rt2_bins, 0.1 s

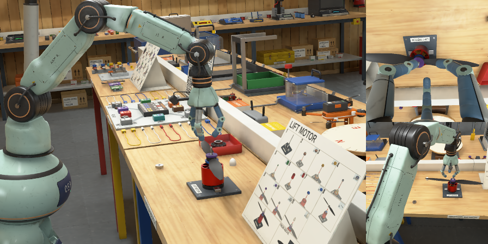R 558 -122 175, 0 0 -100, 30 95 0, 44, tips 0 -30 146, 26 15 147, -26 15 147. Base. Camera 602 -1868 662, -6 97 -25, 100 5 -6

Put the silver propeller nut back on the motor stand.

0 118 140 128 128 128 132 176 128 128 128 128 128 128 128 128 128 128 128 128
